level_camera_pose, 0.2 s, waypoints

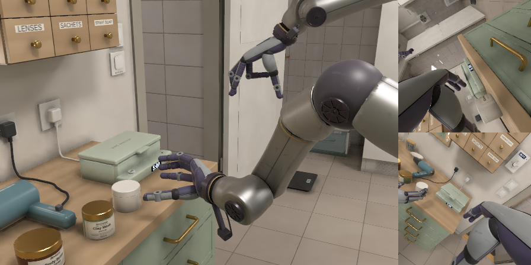R 148 230 1033, 0 100 0, -93 0 38, 106, tips 16 -12 136, 28 115 137, 6 116 138, -11 31 88. L -98 395 825, -96 15 21, -21 7 -98, 102, tips 17 8 137, 28 -110 138, 5 -111 138, -17 -111 134. Camera 465, 0 31 95, 100 1 0
R537557508500600500407500538106t500500500i500500500m500500500r500500500 L475599456404515521479507402102t500500500i500500500m500500500r500500500

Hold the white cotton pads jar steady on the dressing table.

L470604457404515521479507402093t500493501i500504500m500503500r500504500
